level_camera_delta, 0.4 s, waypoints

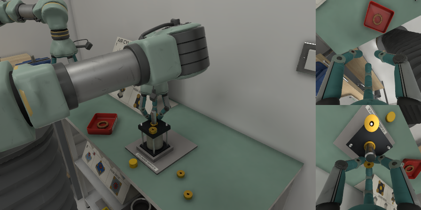R -21 433 680, 0 100 -1, -86 0 51, 21, tips 0 -17 147, 17 8 146, -15 11 147. L -347 347 824, 0 100 -1, 70 0 -71, 34, tips 0 25 146, 21 -13 147, -22 -13 147. Base. Camera 566, -1 50 86, 100 3 0

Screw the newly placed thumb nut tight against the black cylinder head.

R500499499500577500485t500507497i490497496m509492495 L500500500500500500500t500500501i500500500m500500500 B500500500
